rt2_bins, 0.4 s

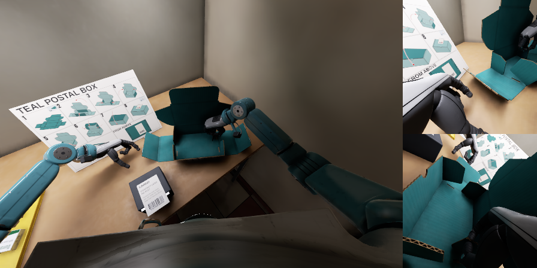R 497 -102 882, 5 -6 -100, 39 92 -4, 0, tips 18 36 105, 20 50 106, 7 45 63. L 419 271 877, -20 -55 -81, -96 27 5, 49, tips 14 -2 125, 21 -88 126, 6 -44 74. Base. Head -6 54. Camera 119 -7 1415, 59 -6 -81, -10 -99 0

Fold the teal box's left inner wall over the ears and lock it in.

0 128 128 128 128 128 128 255 128 128 128 128 128 128 128 128 128 130 104 116 128 128 130 126 128 128 128 128 128 128 128 128 128 128 128 128 128 128
